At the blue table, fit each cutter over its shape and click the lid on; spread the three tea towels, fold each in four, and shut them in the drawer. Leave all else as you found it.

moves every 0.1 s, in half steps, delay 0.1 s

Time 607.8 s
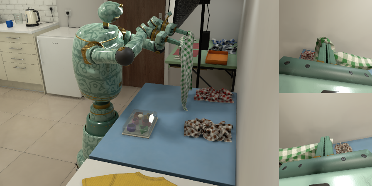C525 R554592619591526468467500406002e478593571 L574593675591526468467499406002e535631740

hold
hold
hold
hold
hold
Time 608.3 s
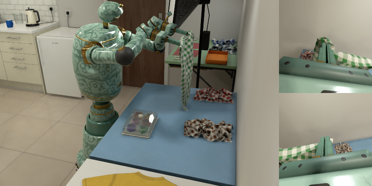C525 R554592619591526468467500406002e478593571 L574593675591526468467499406002e535631740

hold
hold
hold
hold
hold
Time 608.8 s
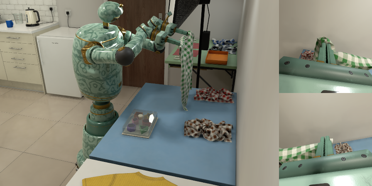C525 R554592619591526468467500406002e478593571 L574593675591526468467499406002e535631740

hold
hold
R499500498
R498500494
R495498493
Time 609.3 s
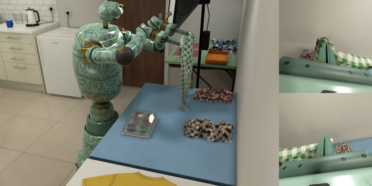C525 R554592619591526468467500406002e478593571 L574593675591526468467499406002e535631740

R494498492 L499500503
R496498491
R497500493
R497500493e491494495
R495498493 L499498503
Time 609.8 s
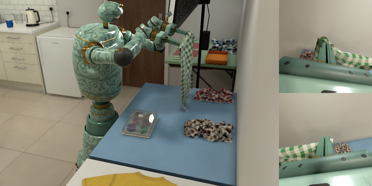C525 R554592617591526468467500406002e476594569 L574593676591526468467499406002e535631741

R495498493
R496500491
R496500491
R497498493 L501498502
R495498493 L499498503
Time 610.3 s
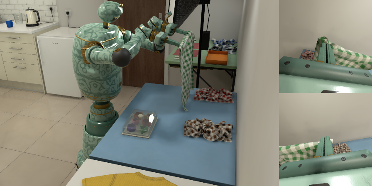C525 R553592614591526468467500405002e474594567 L574593676591526468467499406002e535631741

R497498493
R496498491 L499500503
R496498491
R499500503 L498498501
hold
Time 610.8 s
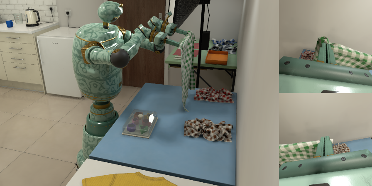C525 R552592612591526469468500405002e472594566 L574593676591526467466499406002e535631742

hold
R500498500
hold
hold
hold
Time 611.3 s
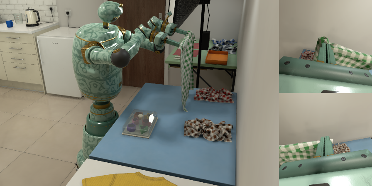C525 R552592613591526469467500405002e473594566 L574593676591526468467499406002e535631741

R504498498 L506496498
R511494495 L513494494
R526492491 L526492491
R538490488 L538490488502500499500
R548486486499502498500 L547486484
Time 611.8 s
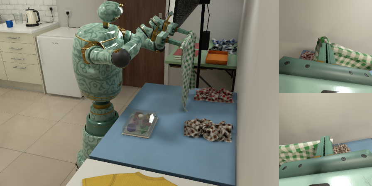C525 R556591612591526468467500406002e474594567 L578592675591526468467499406002e535629741

R554484483 L553484481
R556484482 L553482481
R550488485 L548488481
R529504492501500502500 L529504487501500502500
R508524499502500506500e500500500 L509522496502500506500
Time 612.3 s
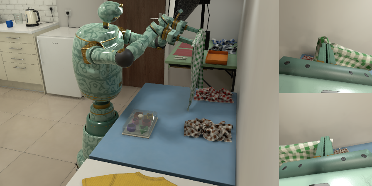C525 R570588607591526467466500406002e478595570 L592589670591527469467500405002e537623739

R487540506504500509500 L486540504503502507500
R472550510505500511500 L472550510504502509500e495528513
R464554511504500514500 L466554512504500514500e494528511
R460552513505500515500 L463554514505500517500
R458550514505500517500 L458550514507500517500
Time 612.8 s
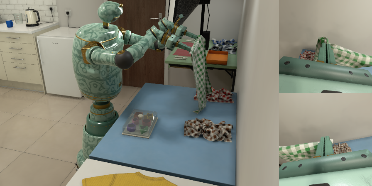C525 R566599609588535468466500406002e477598569 L588600671588535469467500406002e536628741

R456550515505500517500 L458548514506498515500
R456550515505500517500 L458548514505498515500
R456548515505500517500 L456550515505500517500
R456548515505500517500 L457550516505500517500e487528501
R456548515505500517500 L457550516505500517500
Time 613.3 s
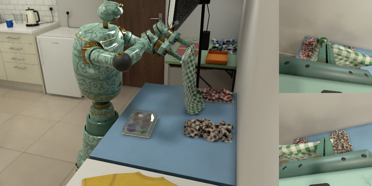C525 R555613613582549471467500406002e475599567 L577614675582549471467500406002e532638741

R456548515505502515500 L458550514507500517500
R456548515505502515500 L458548514507500517500e493512514
R456548515505500517500 L456548515505500517500e505488537
R456548515505500517500 L456548515505500517500e513470551
R456548515505500517500 L456550515505500517500e517460554
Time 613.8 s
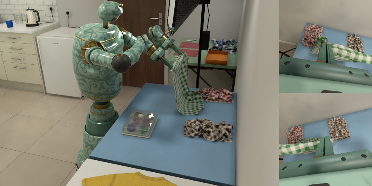C525 R543627617573563474467500406002e473601566 L565627679574563474467500406002e530642746

R456550515505500517500 L456550515505500517500e514456553
R454548515505500517500 L456550515505500517500e512456547
R456546515505500515500 L457546516505502517500e508458538
R464540511506500513500 L463540514505502515500e503476527
R471530508505500511500 L472532510503500512500e499492513
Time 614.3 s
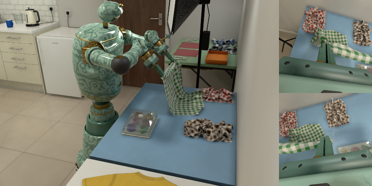C525 R531640621563574477467499406002e473603565 L553641683564574478467500406002e533631759

R478520505501500508500 L481522506503500507500e499500507
R486512504 L488512503502500506500
R494504502501500502500 L494504502
R498500501
hold
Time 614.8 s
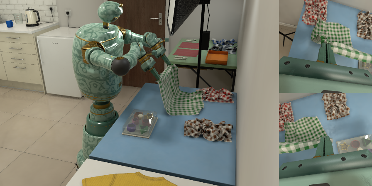C525 R526646623558578479467500406002e473604565 L548646685558579480467500406002e533630761

hold
hold
hold
hold
L498500501
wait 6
R494504502501500502500 L494504502501500502500
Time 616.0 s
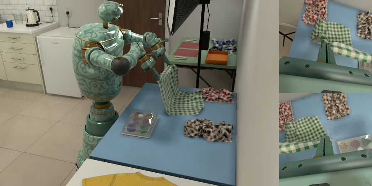C525 R526645623558579479467500406002e473604565 L548646685558579480467500406002e533630761

R489510505502500506500 L488510503502500506500
R479520507502500510500 L481518506504500509500
R471528508504502514500 L472528510506500513500
R464534511505502517500 L464536513505500517500
R460538513506500519500 L459540516506500519500e494512507
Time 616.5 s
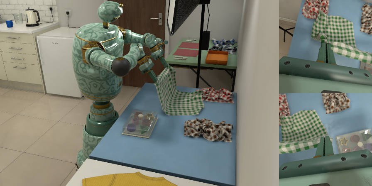C525 R521651625551584481466500406002e473605565 L543652687552584482467501406002e533630761

R458542514507500521500 L456542515507500521500
R456542515507500521500 L458542514507500521500
R456542515507500521500 L458542514507500521500
R458540514507500521500 L456542515506502519500
R458540514507500521500 L456540515506500519500
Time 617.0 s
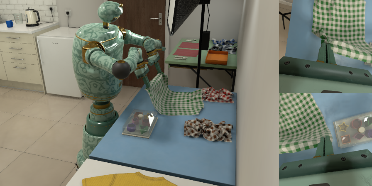C525 R510663629534593487467500406002e473609565 L532663691535593488467500406002e532632763

R456540515506500519500 L459540516509500520500e491520504
R456540515508500518500 L459542516507500521500
R458540514509500520500 L458542514507500521500
R458540514507500521500 L458542514507500521500
R458540514507500521500 L458542514507500521500
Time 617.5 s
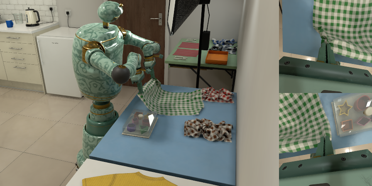C525 R498674633516598494467500406002e472615565 L520675695516598494467500406002e529638765

R456542515507500521500 L456540515506500519500
R456540515506500519500 L456540515506502519500e483530505
R456540515506500519500 L456540515507502521500e479532507
R456540515507500521500 L459540516509500520500e479530507
R456540515507500521500 L459540516508500518500e479528507
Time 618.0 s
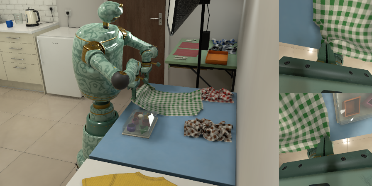C525 R487686637497600501467500406002e471623566 L508686699497600501466500406002e525646767

R458538514506500519500 L458540514506500519500
R466532512507500517500 L466532512505500517500
R474524509506500513500 L474524509504500514500
R481516506501500508500 L481518506503500507500
R488510503502500504500 L489510505502500504500
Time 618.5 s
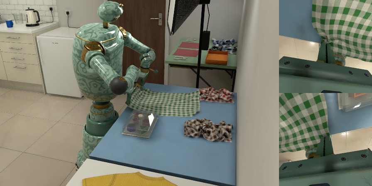C525 R477695640482598506467500406002e469631567 L499695702482598506467500406002e520652769

R494504502 L494504502
R498500501501500502500
hold
hold
R498502501 L498502501
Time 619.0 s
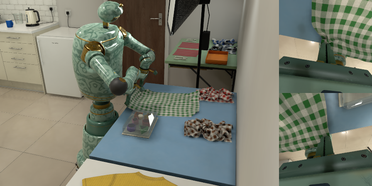C525 R477696640480598507467500406002e468632567 L498696703481598507467500406002e519653769

R496506502499500498500 L496506502
R492512501 L494512502
R490518502498500496500 L491518504499500498500
R488522503498500494500 L489522505498500496500
R489524505498500494500e489526505 L491524504498500494500
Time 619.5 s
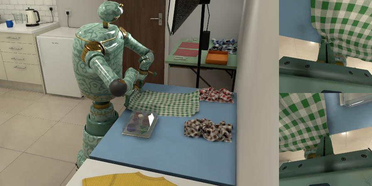C525 R475699641482598506467500406002e468634568 L497700703482598506467500406002e517655770

R493522503498500494500 L493522503498500494500
R496520500499500494500 L496518502498500494500
R497514499 L498512501
R500508500499500498500 L500510500498500496500e487512501
R500504500 Le491510500
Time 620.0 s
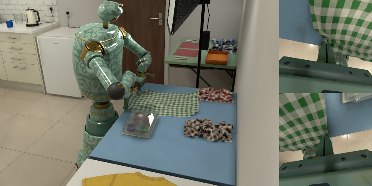C525 R473704641487599505467500406002e465639569 L495705704486599505467500406002e512658772

hold
hold
hold
R498500496499500498510 L500502504500500500510
R497500493499500498518 L501502508500500500518
R496498491 L502500510
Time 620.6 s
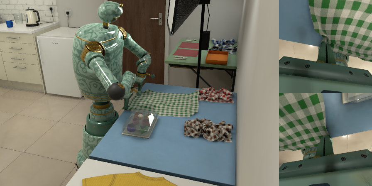C525 R473705641487599504467500406012e465640569 L496705704487599504467500406005e511660773

R496498491500500500510 L504498509500500500510
R495500489 L505498511
R495500489 L502500510
L501500506
hold
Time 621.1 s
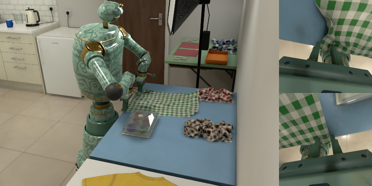C525 R472705638487599504467500406030e462639566 L497705707487599504467500406030e510659776

R500492500 L500492500
R500484500 L500484500
R500476500 L500476500
R500468500 L498468501
R500464500 L498464501
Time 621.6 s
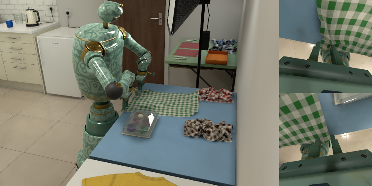C525 R472701638488599504467500406030e463637566 L497702707487599504467500406030e512657775

R497466499 L498466501
R497474499 L498474501e515486494
R500482500 L500482500e508492494
L500490500e505496496
Le502498499
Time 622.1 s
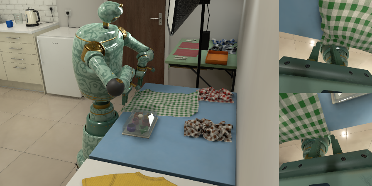C525 R472694638487599504467500406030e465632565 L497694707487599504467500406030e517652774

hold
R498498501
hold
R500500500
R501502502 L498502501
R499506503 L497506499
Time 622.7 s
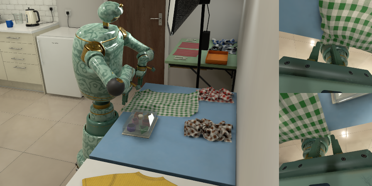C525 R472693638487599504467500406030e465632565 L497694707487599504467500406030e517652774

R501512506499500498500 L494514496501500497500
R500518509 L491520495500500496500
R498524512498500496500 L491522493498500496500
R501526513 L490526491498500496500
R500528511498500496500 L491528493498500496500
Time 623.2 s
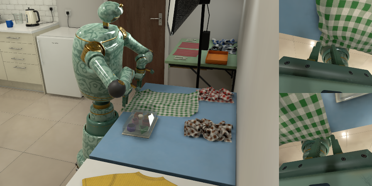C525 R472698640489599503467500406030e466635567 L495699706489599504467500406030e515655773

R500528509498500496500 L491526495498500496500e474524500
R499522507 L494524496498500496500
R499518503501500497500 L496520500
R498512501 L498512501
R498506501 L500506500
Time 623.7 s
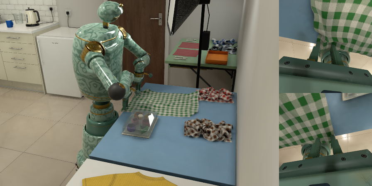C525 R472705642492600503467500406030e466640570 L493706705492600504467501406030e510660773

hold
hold
R500500500
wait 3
R500500500 L500502500
R500502500
R498504501 L497504499
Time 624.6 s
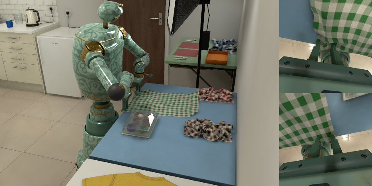C525 R472705642492600503467500406030e465641570 L493707705492600503467500406030e509661773

R498504501 L497504499
R500504500 L500504500
R500504500 L500506500
R500504500
hold
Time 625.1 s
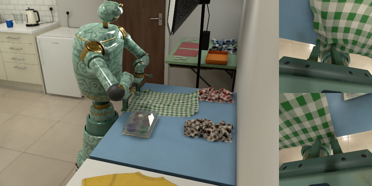C525 R472707642492600503467500406030e465641570 L493707705492600503467501406030e509661773

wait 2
L500504500
R501504502500500500495 L500504500500500500495
L499504498
R501504502500500500494 L498504496499500503494
R502504504
R502504504501500502495 L497504497500500500495
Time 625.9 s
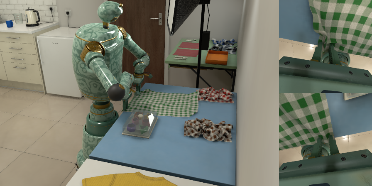C525 R473707642492600503467500406020e465642570 L493707704492600503467501406021e509661773

R500504504 L497504497
R500504504500500500495 L497504497500500500495
L498504496
R502504504500500500497 L498504496499500503497
L498504496
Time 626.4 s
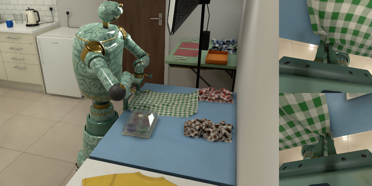C525 R473707643492600502467499406011e466642571 L493707704492600504467501406011e509662772

R502504504500500500495 L497504497500500500495
L497504497
hold
R499504503
hold
